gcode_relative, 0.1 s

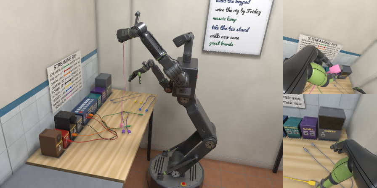R 469 -214 980, 13 46 -88, 95 -30 -2, 96, tips 15 -12 123, 21 106 124, 4 106 125, -13 107 122, -28 104 102. L 422 322 1496, 15 -86 -49, -99 -17 0, 8, tips 16 -30 125, 16 -60 125, 7 -45 63, -10 -43 55, -22 -42 51. Base. Camera -3 1843 1826, 18 -89 -42, -98 -21 4

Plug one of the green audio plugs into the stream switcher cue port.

T2 G91 G1 X0.0 Y0.0 Z0.0 A0.0 B0.0 C0.0 S0.0
